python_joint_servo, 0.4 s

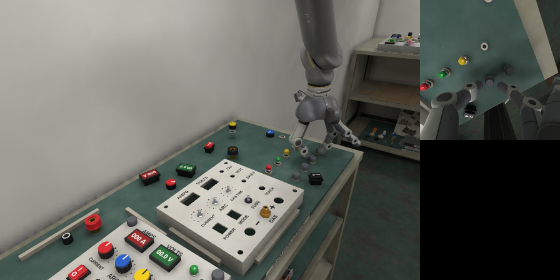R joints -8 58 -42 118 60 40 30, 446 -226 57, -3 -4 -100, -56 -83 5, 30, tips 0 -27 176, 30 124 157, 0 26 179, -30 123 159. Torso joints 939. Base. Camera 179 510 501, 60 -65 -48, -75 -66 -5
arm.servo_j([-0.148, 1.015, -0.733, 2.062, 1.042, 0.690, 0.524])
arm.gripper.move(0.030)
arm.move_thumb(0.000, -0.027, 0.176)
arm.move_index(0.030, 0.124, 0.157)
arm.move_middle(0.000, 0.026, 0.179)
arm.move_ring(-0.030, 0.123, 0.159)
torso.move(0.939)
base.move(0.000, 0.000, 0.000)

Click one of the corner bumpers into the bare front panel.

arm.servo_j([-0.129, 1.043, -0.704, 2.048, 1.085, 0.666, 0.506])
arm.gripper.move(0.019)
arm.move_thumb(0.000, -0.022, 0.176)
arm.move_middle(0.000, 0.019, 0.178)
arm.move_ring(-0.030, 0.125, 0.157)
